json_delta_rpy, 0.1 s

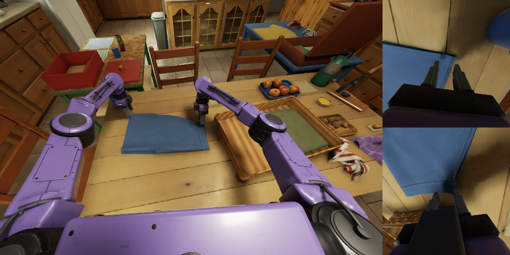R 581 -96 58, -24 0 -97, 97 4 -24, 35. L 677 344 57, 0 0 -100, 100 4 0, 36. Base. Camera 122 -5 653, 57 -4 -82, -6 -100 0

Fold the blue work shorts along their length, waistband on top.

{"right": {"position": {"x": -4.8, "y": -0.9, "z": 1.9}, "rotation": {"roll": 0.0, "pitch": 0.0, "yaw": -2.5}, "grip": 0.47}, "left": {"position": {"x": -1.9, "y": -4.0, "z": 2.9}, "rotation": {"roll": 0.0, "pitch": 0.0, "yaw": -0.5}, "grip": 0.47}}
